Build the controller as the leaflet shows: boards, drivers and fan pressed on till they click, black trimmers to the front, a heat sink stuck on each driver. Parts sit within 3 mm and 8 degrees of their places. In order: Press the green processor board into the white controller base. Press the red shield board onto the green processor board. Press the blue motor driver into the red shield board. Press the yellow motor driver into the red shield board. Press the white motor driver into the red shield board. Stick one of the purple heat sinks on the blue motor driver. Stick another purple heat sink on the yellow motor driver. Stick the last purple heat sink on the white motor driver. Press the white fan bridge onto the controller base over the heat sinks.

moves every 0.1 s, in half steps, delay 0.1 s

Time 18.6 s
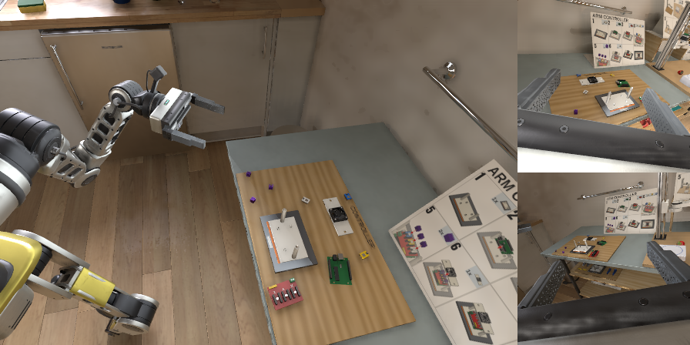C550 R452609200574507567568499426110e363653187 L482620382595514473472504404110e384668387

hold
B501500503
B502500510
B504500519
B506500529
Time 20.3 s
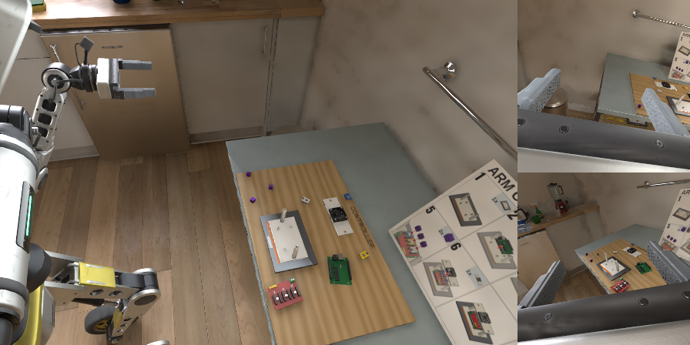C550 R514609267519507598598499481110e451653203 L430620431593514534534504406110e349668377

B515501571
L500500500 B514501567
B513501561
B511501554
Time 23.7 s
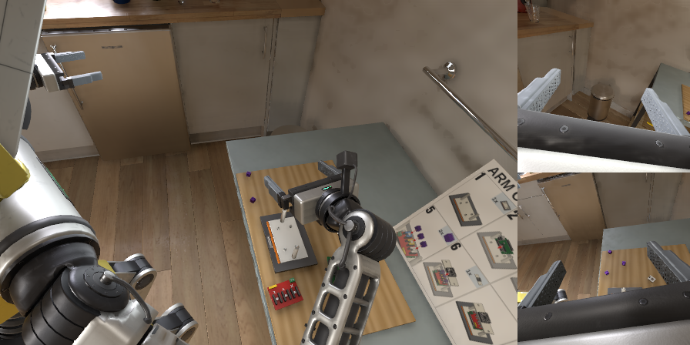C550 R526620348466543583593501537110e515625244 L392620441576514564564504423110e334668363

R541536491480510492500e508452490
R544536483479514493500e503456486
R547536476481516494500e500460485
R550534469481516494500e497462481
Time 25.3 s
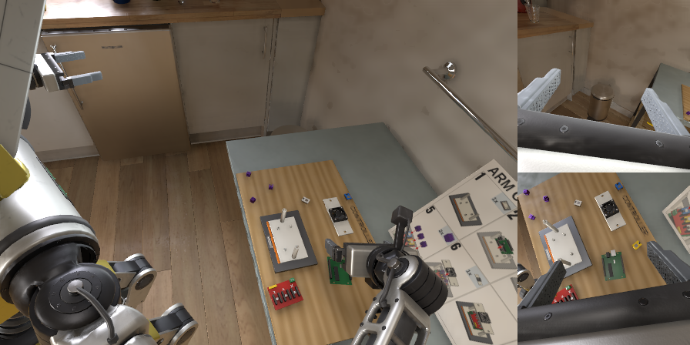C550 R560643321502576565600500497110e511605231 L392620441576514564564504423110e334668363

R502502496
hold
hold
R500514504500500500466
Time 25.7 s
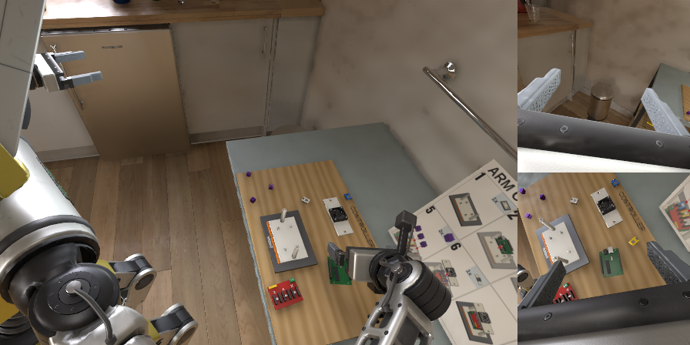C550 R560644320502576565600500497110e510605231 L392620441576514564564504423110e334668362

R501532509
R498560514
R499584517
R499592517
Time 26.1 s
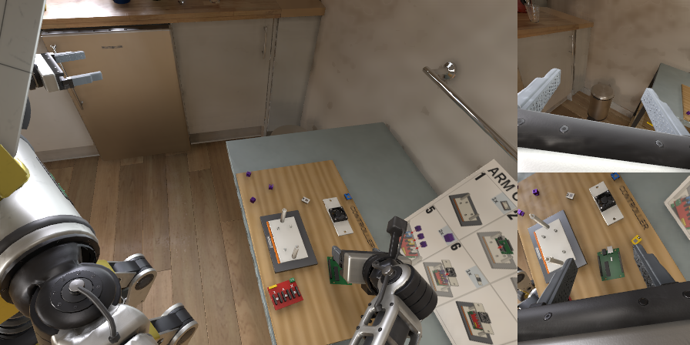C550 R560656323502576565600500497076e512607233 L392620441576514564564504423110e334668362

R500586515
R501566509
R500544504
R499522502
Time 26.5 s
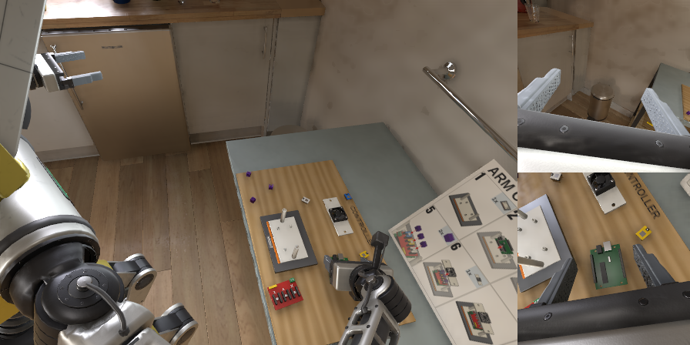C550 R560671325502576565600500497076e514611236 L392620441576514564564504423110e334668362

R500508500
hold
R500500500498500499500
hold
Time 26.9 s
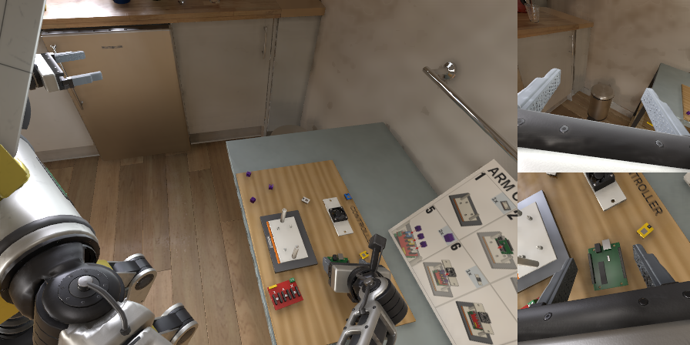C550 R560672325502577564600500497076e514611237 L392620441576514564564504423110e334668362

hold
R498522499e503498503
R498542499
R500532500
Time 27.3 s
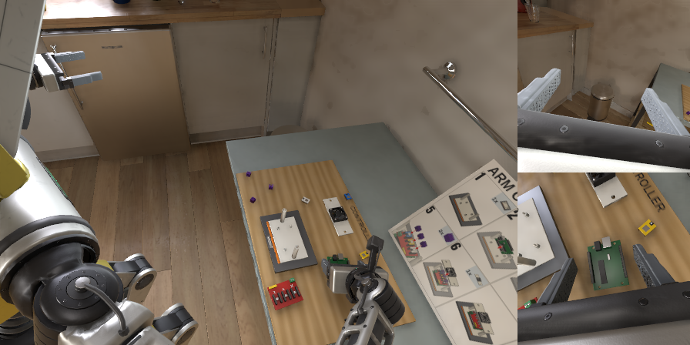C550 R560677325502577564600500497076e515611238 L392620441576514564564504423110e334668363

R500516500
hold
hold
R500500500502500501460
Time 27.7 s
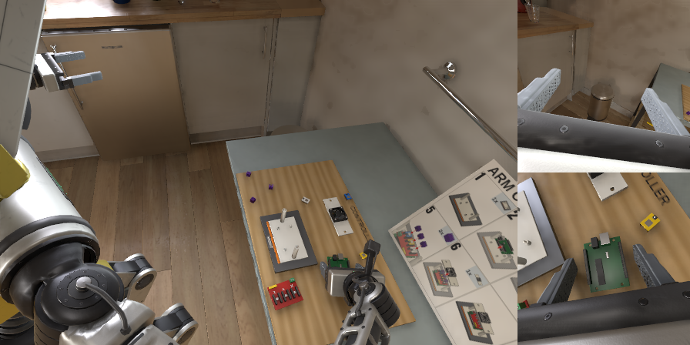C550 R560679325502577564600500497076e515612238 L392620441576514564564504423110e334668363

R500500500502500501460
R501500498500500500460
R500500500500500500490
R500496500500500500490
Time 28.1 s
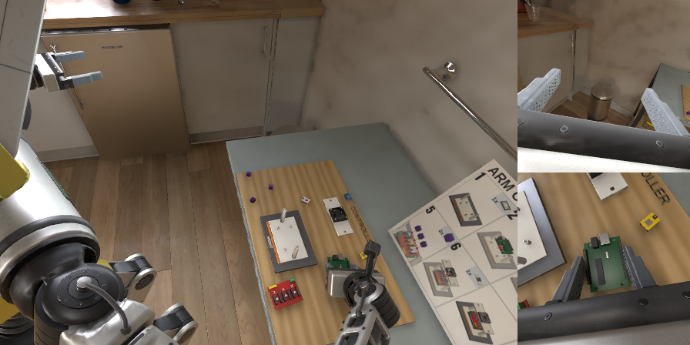C550 R560679325502576565600500497051e515612238 L392620441576514564564504423110e334668363

R500476500500500500490
R497452501
R485432509500496500500
R468426519500490500500
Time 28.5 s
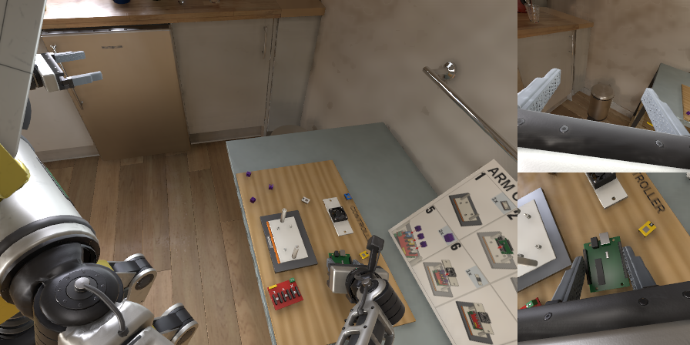C550 R559669326501576565600500498051e514610236 L392620441576514564564504423110e334668363

R445442534500484500500
R425464545500482500500
R417474550500482500500
R416478552500480500500
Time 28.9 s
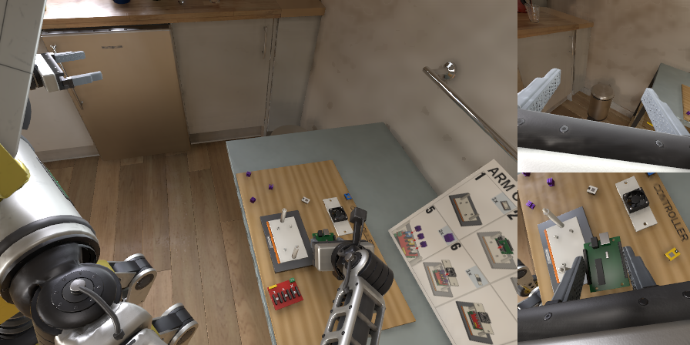C550 R544660335494576564599500510051e514608236 L392620441576514564564504423110e334668363

R419492551500480500500
R427510546500482500500
R452540528
R480564511499496502500e507508514
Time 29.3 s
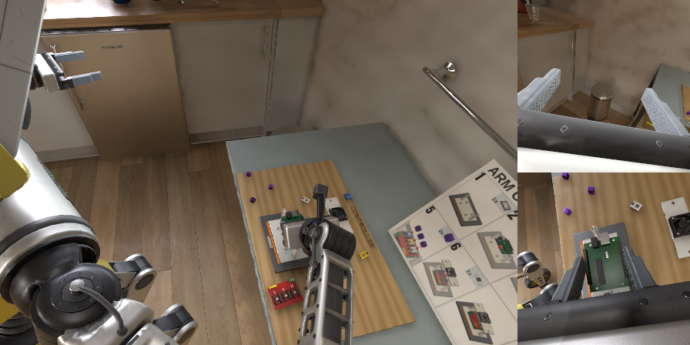C550 R529662344486577563597499522051e516611241 L392620441576514564564504423110e334668363

R495562502e504510510
R500544500e502508505
R501524498e501504503
R502506501
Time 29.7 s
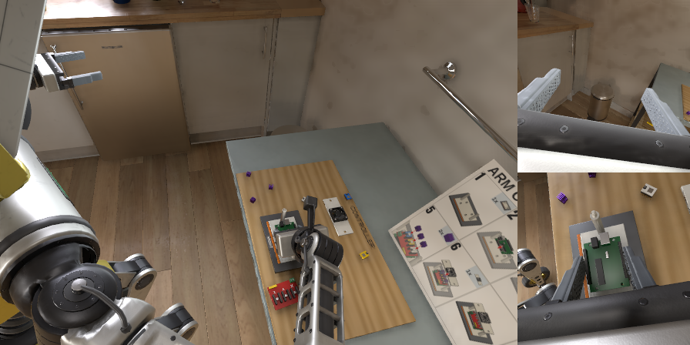C550 R528672344485577563597500523051e517612243 L392620441576514564564504423110e334668363

hold
hold
R500502500
R500506500
R500508500
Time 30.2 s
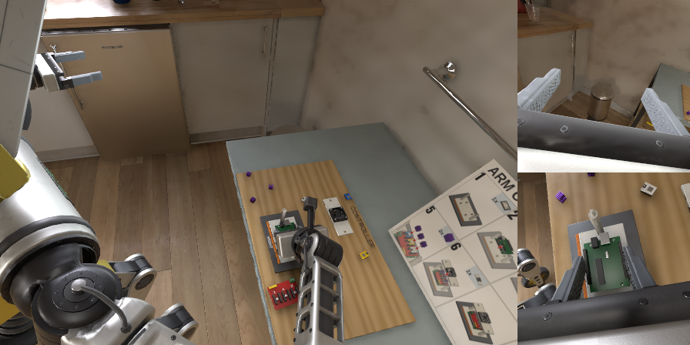C550 R528673345485577562597500523051e517613243 L392620441576514564564504423110e334668363

R500508500
R500512500500500500500
R499514502
R497514501
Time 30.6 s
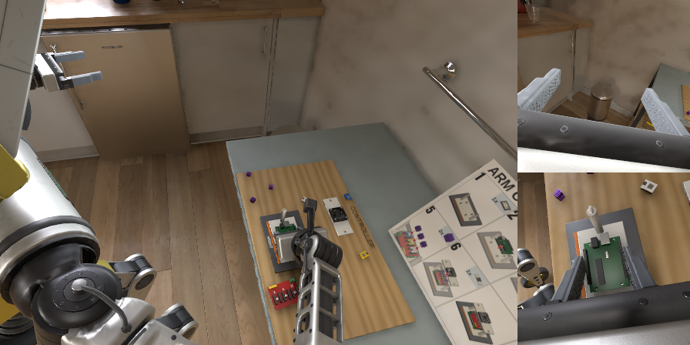C550 R529674344485576563597500523051e517613243 L392620441576514564564504423110e334668363

R497516501
hold
hold
R497508501
R497500501
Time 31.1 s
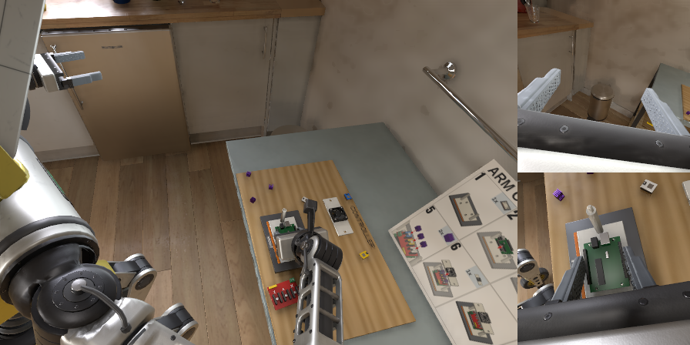C550 R529674344485576563597500523051e517613243 L392620441576514564564504423110e334668363

R497498501
hold
hold
R497498501500500500514
R497498501500500500511
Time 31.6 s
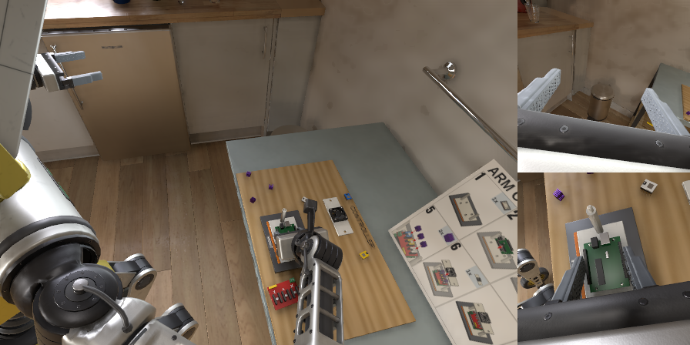C550 R528674345485576563597500523059e517613243 L392620441576514564564504423110e334668363

hold
hold
R500490500498502499500
R500476500498508499500
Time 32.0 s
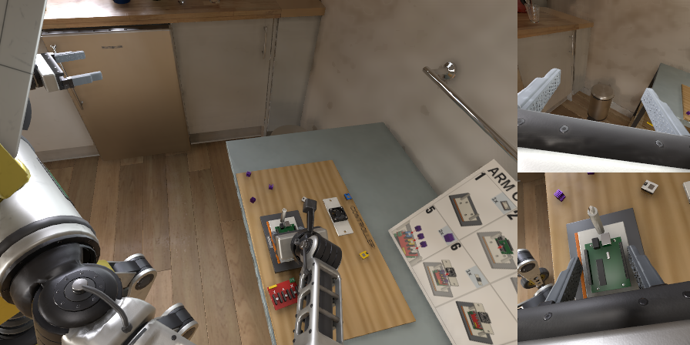C550 R528673345486577563597500522062e517613243 L392620441576514564564504423110e334668363

R501466498496518498514
R502464494494528500500
R500466489494534500500
R499470480494536500500
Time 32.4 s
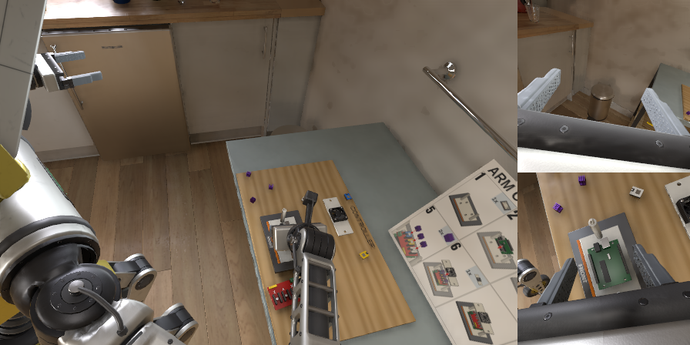C550 R528666343498579561600500503076e516610240 L392620441576514564564504423110e334668363

R500476474496536500500
R500484470495536502500
R501492466493536501500
R500498463493536501500
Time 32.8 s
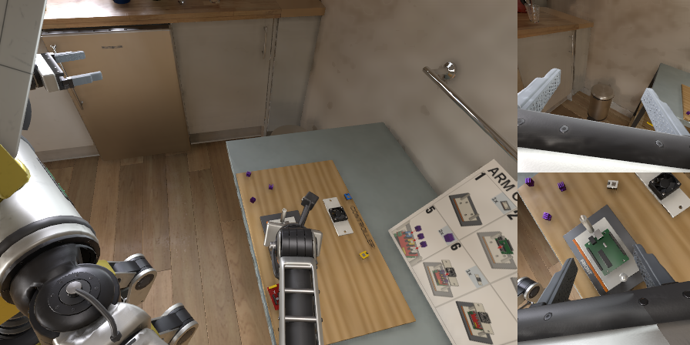C550 R528662337514582556597500476076e513608235 L392620441576514564564504423110e334668363

R498504462494534504500
R498508462494534504500
R500508463492536503500
R500508463492536503500
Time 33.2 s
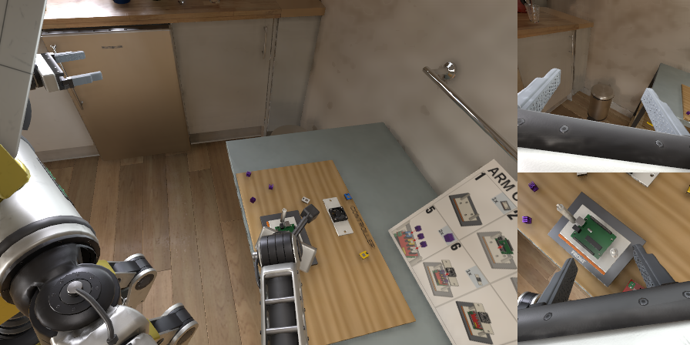C550 R528663328526585546587500451076e511607231 L392620441576514564564504423110e334668363

R499510465494536504500
R499510465496536505500
R497510464496534505500
R498510462494534504500
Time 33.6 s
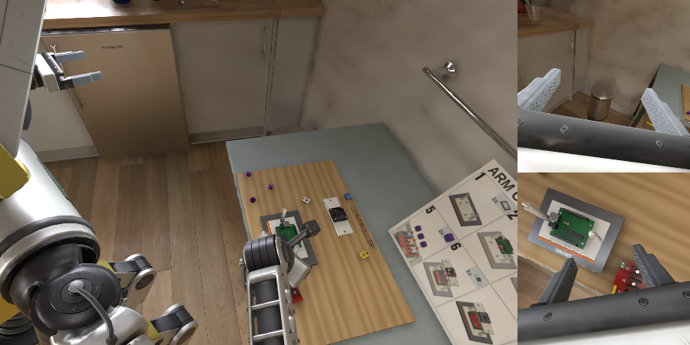C550 R528665320534587535570501429076e509606230 L392620441576514564564504423110e334668363

R500510463493536506500
R499510465495536507500
R499512465496534505500
R500514468496534505500
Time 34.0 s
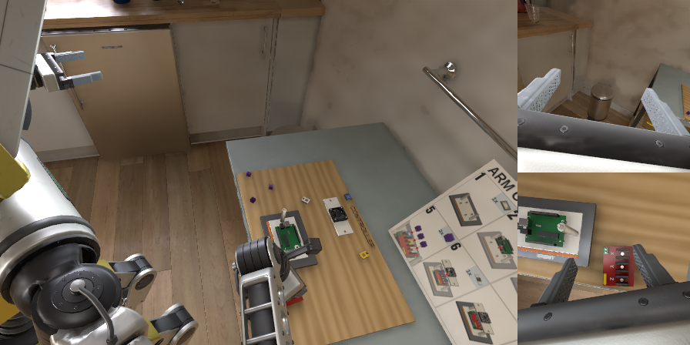C550 R528667312539590522549500413076e509606229 L392620441576514564564504423110e334668363

R500518474498528506500
R500524485498518504500
R499520493499510502500
hold
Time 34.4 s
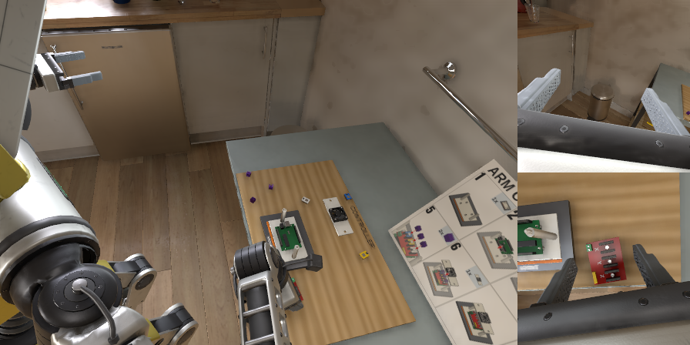C550 R527671308539591515534500406076e509607230 L392620441576514564564504423110e334668363

R500502500
hold
hold
R499522502
R499544502497498501500
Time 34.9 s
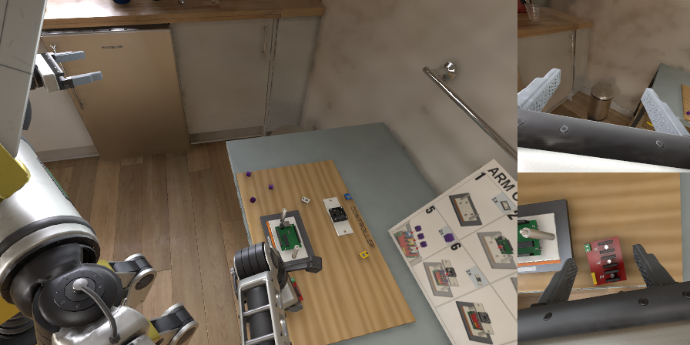C550 R527674308539591514534500406076e510608230 L392620441576514564564504423110e334668363

R499536502
R500516500500500500500
hold
hold
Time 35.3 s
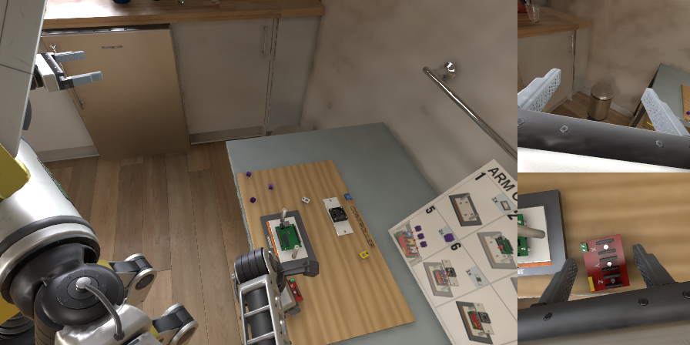C550 R527679309538591514535500406076e511609232 L392620441576514564564504423110e334668363

R500500500500500500460
R500500500500500500460
R500500500500500500460
R500500500500500500490
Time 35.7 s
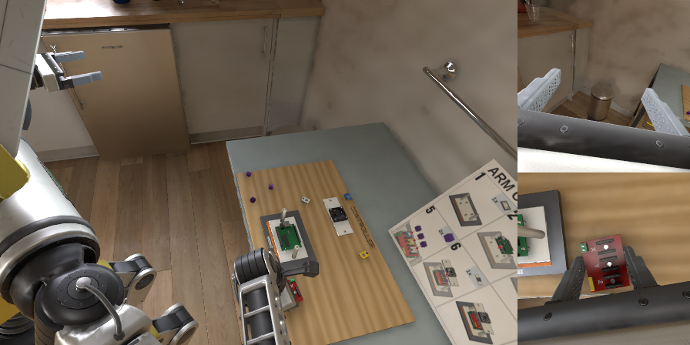C550 R527679309538591514535500406052e511609232 L392620441576514564564504423110e334668363

R500498500500498500490
R500484500500492500490
R499470502500486500500
R500460506500478500500
R502456512500468500500
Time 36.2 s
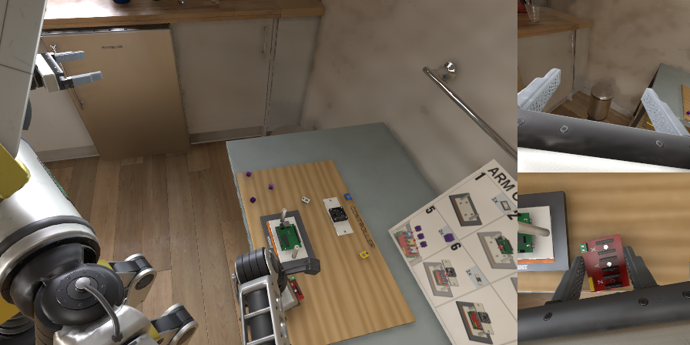C550 R527674309537591517542500409052e509607229 L392620441576514564564504423110e334668363

R501456518500464500500
R501458524500466500500
R500464530502466501500
R501468535502466501500
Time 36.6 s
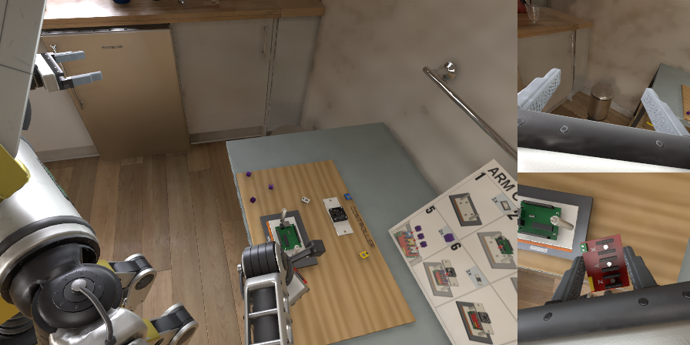C550 R528665313531591526564500424052e508605228 L392620441576514564564504423110e334668363

R501472539500466500500
R500478541500464500500
R501480544500464500500
R501482546501466498500e522502531
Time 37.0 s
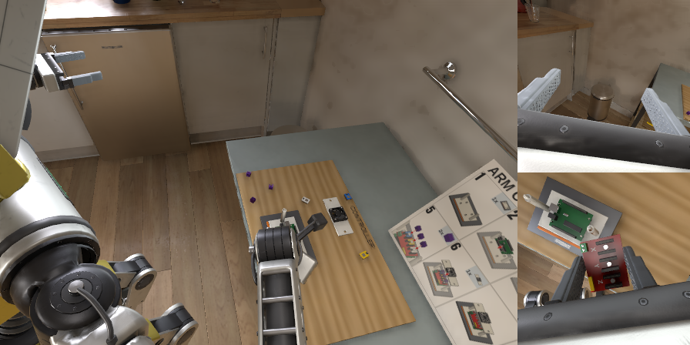C550 R528659322523591534583500444052e511606232 L392620441576514564564504423110e334668363

R501484546501466498500e523498529
R501484544502466501500
R501486544500466500500
R501492546500466500500
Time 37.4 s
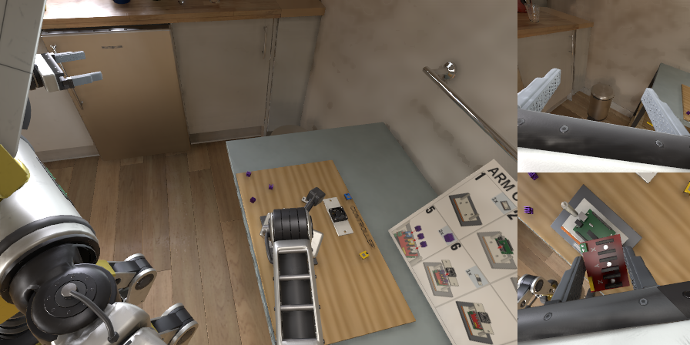C550 R528655332513591539595500467052e516607240 L392620441576514564564504423110e334668363

R501502546500466500500
R501514544500464500500
R501528535500464500500
R501538524502466501500
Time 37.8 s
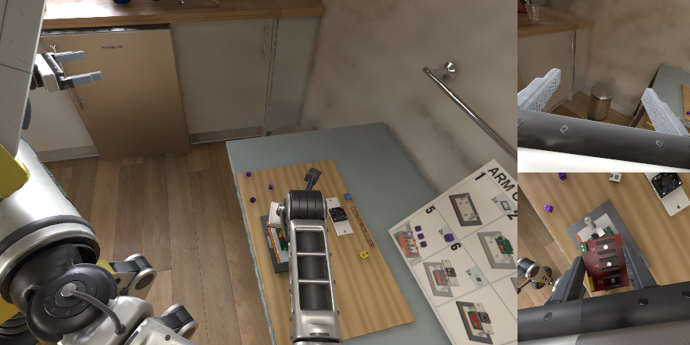C550 R528657342502591541600500494052e520609249 L392620441576514564564504423110e334668363

R501544513503466499500
R500546506501468498500
R500544504500476500500
R499538502500486500500
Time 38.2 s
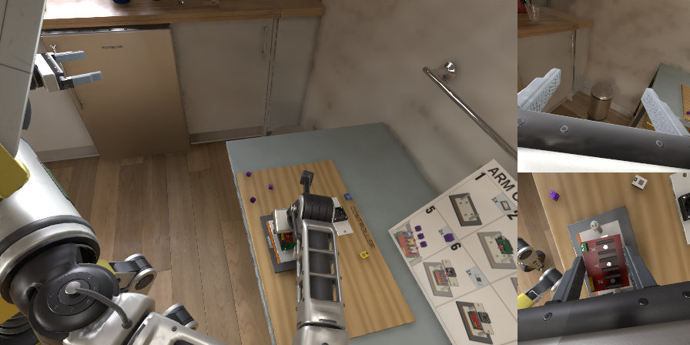C550 R528667345492591541598500519052e521612252 L392620441576514564564504423110e334668363

R501522498
hold
hold
hold
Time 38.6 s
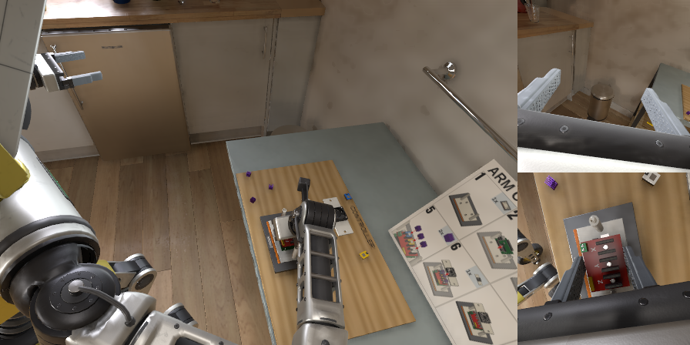C550 R528671345491591540597500523052e521613252 L392620441576514564564504423110e334668363

R500502500
R500504500498498499500
R500508500
R499508502
R500510500
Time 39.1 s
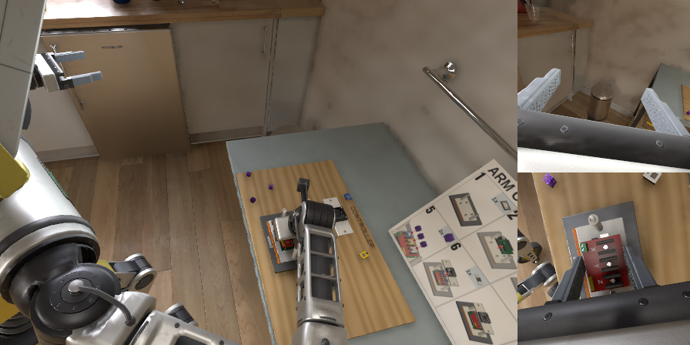C550 R528672345491591540597499524052e521614253 L392620441576514564564504423110e334668363

R500510500
R500512500
R500514500
hold
hold
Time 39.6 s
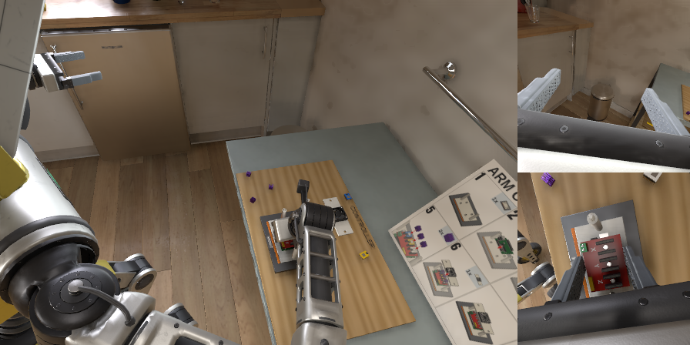C550 R528673345491591540597499524052e521614252 L392620441576514564564504423110e334668363

R500504500
R498498499
R497496501
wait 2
R499496502500500500514
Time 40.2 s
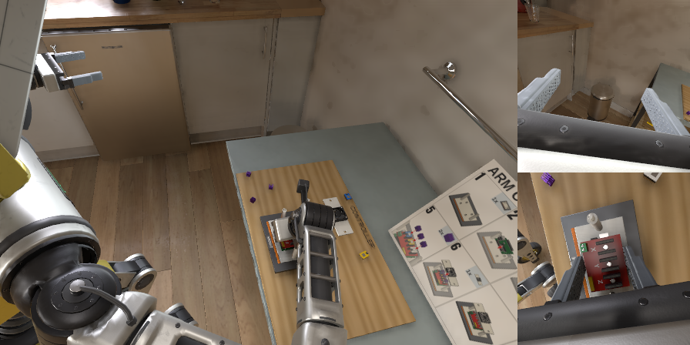C550 R528673345491591540597499524052e521614252 L392620441576514564564504423110e334668363

R499496502500500500510
hold
hold
R501498498500502500500
R500482500502506501500
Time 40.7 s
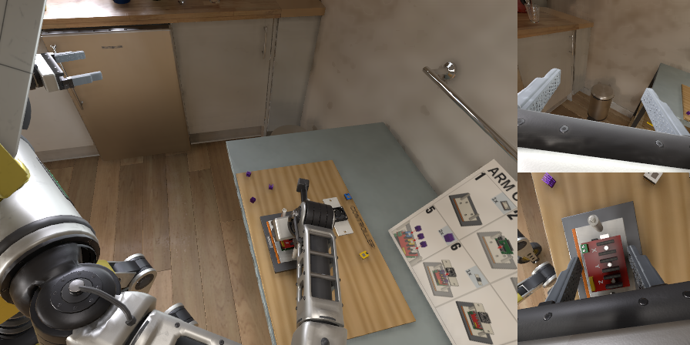C550 R528672345491591540597499524062e521614252 L392620441576514564564504423110e334668363

R502464501504514502482
R510454506506524502500e499480491
R521454513506532500500
R531468524508536501500
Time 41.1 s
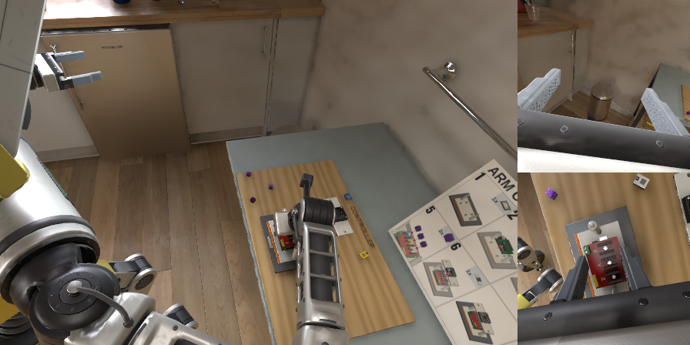C550 R530664346496590544600500510044e521610251 L392620441576514564564504423110e334668363

R540482529509536499500
R545494532509536499500
R545500532509536499500
R545506533508536497500
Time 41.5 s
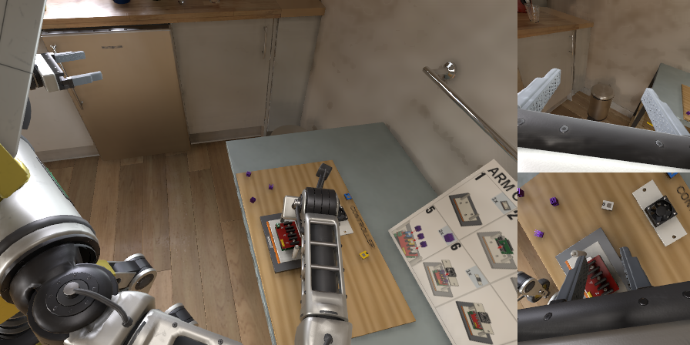C550 R539661352509587549598500482044e522611255 L392620441576514564564504423110e334668363

R545508532508538497500
R545508532508538497500
R545506532508536497500
R545506532509536495500
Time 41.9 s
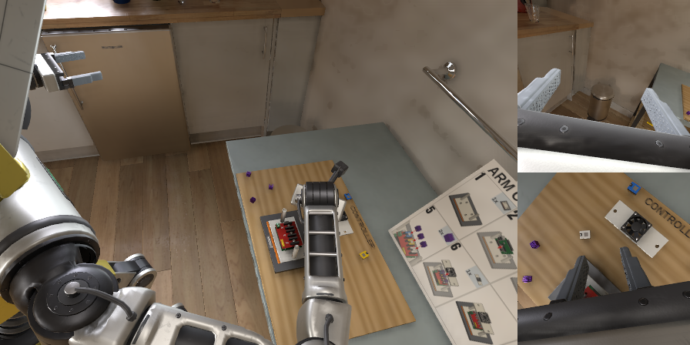C550 R549662360525584549589500455044e524613263 L392620441576514564564504423110e334668363

R545506532507536494500
R545508532507536494500
R545508532507536494500
R544508531505536493500e501506555
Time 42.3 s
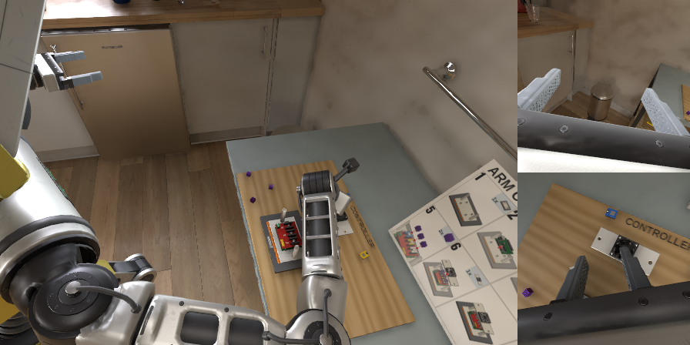C550 R559664367541580544573500432044e525616273 L392620441576514564564504423110e334668363

R545506532506538492500e499504560
R545506532506538492500
R544508531505536493500
R544512531505536493500
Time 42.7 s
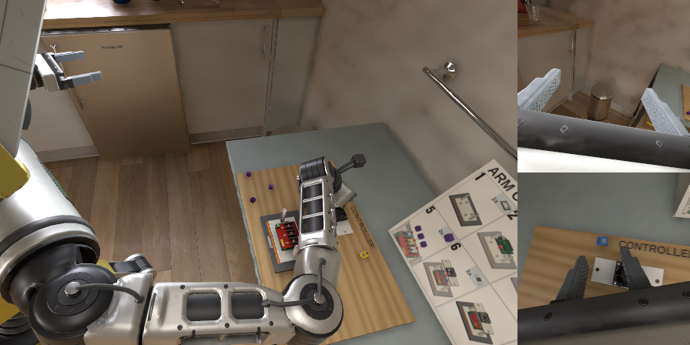C550 R570666374556576533551500414044e524618287 L392620441576514564564504423110e334668363

R540514529503534493500
R527520520502524494500
R514524508502514496500
R506516502
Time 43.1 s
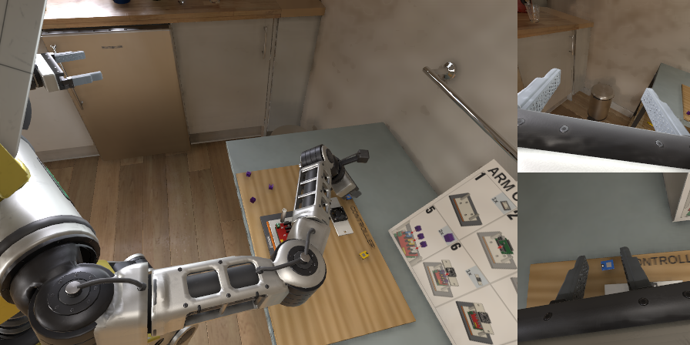C550 R577669379565573522531500405044e520621299 L392620441576514564564504423110e334668363

hold
R500500500
hold
hold
hold
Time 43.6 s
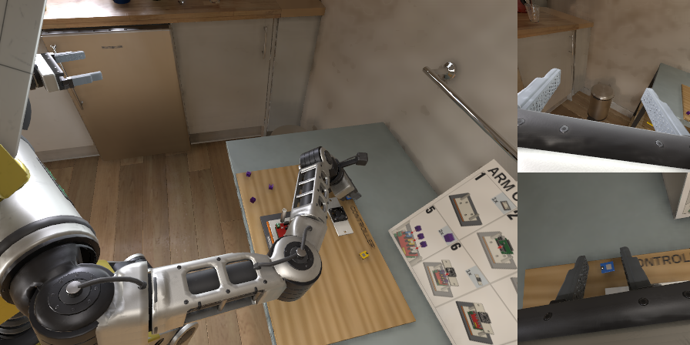C550 R577671379566572521530500405044e520621299 L392620441576514564564504423110e334668363

R499526502
R499548502499500497500
R498540499
R497516501
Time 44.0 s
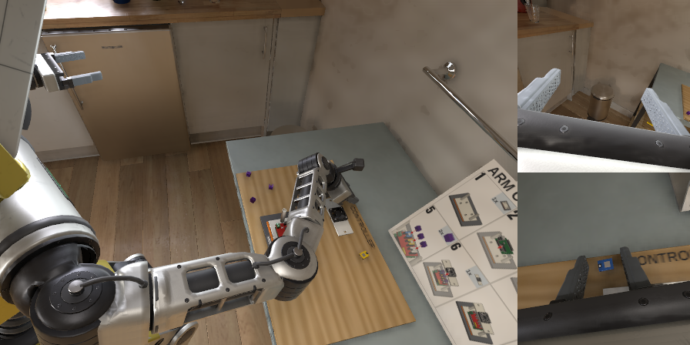C550 R577678379567572521530499405044e519624300 L392620441576514564564504423110e334668363

R500504500
hold
hold
R500500500500502500460
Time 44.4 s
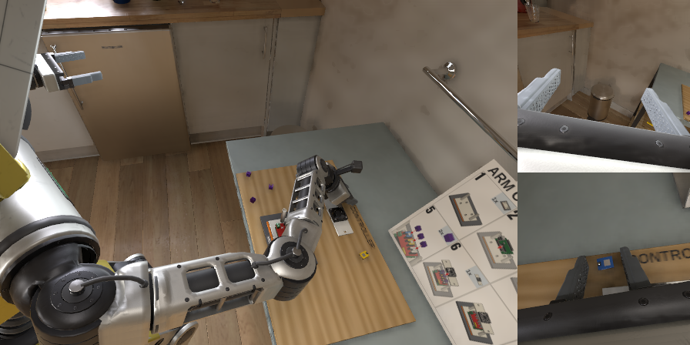C550 R577678379567571521530500405044e519624300 L392620441576514564564504423110e334668363

R500500500500502500460
R500500500500500500471
hold
R498498499500498500500
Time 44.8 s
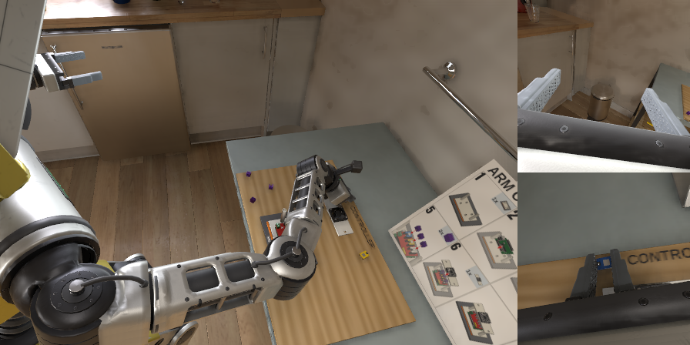C550 R577678379567571520530500405019e519625301 L392620441576514564564504423110e334668363

R494486498500492500500
R490474494500484500500
R477474486500476500500
R467480480499468502500
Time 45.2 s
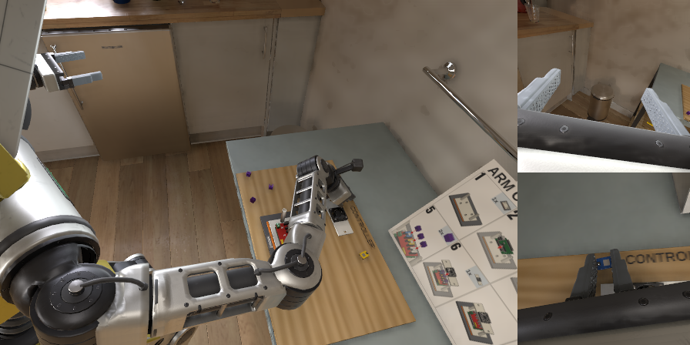C550 R574674378564571528541499409019e521623293 L392620441576514564564504423110e334668363

R460486475499464502500
R459486474502464501500
R458488476502464501500
R458490476499462502500
